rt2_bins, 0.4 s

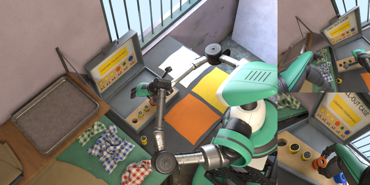R 583 -45 86, 0 0 -100, 96 -28 0, 33, tips 15 22 124, 23 70 126, 6 71 125, -10 43 56, -22 41 51. L 512 124 395, 0 0 -100, -100 0 0, 96, tips 15 12 123, 21 -106 124, 4 -106 125, -13 -107 122, -28 -104 102. Base. Camera 13 838 1751, 33 -44 -83, -87 -48 -10

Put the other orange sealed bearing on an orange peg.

0 128 128 121 128 128 128 207 128 128 128 128 128 128 128 128 128 128 128 128 128 128 128 128 128 128 128 128 128 0 128 128 128 128 128 128 128 128 128 128 128 128 128 128 128 128 128 128
